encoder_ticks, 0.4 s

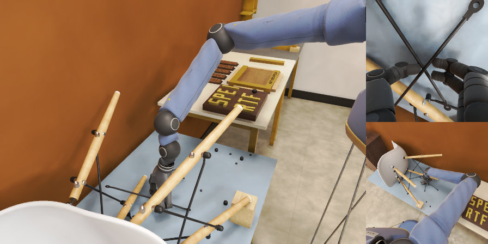R joints 70 46 -106 96 -50 -26 23, 744 -291 26, 23 2 -97, -35 94 -6, 22, tips 0 -24 158, 15 20 160, -15 20 160. Torso joints 749. Base. Camera 686 528 889, -5 -86 -51, -100 6 0
2850,2573,838,3146,1477,1756,2313,22,0,-24,158,15,20,160,-15,20,160,749,0,0,2048

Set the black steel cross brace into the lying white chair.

2858,2556,840,3128,1433,1781,2330,4,0,-21,159,15,17,161,-15,16,160,749,0,0,2048
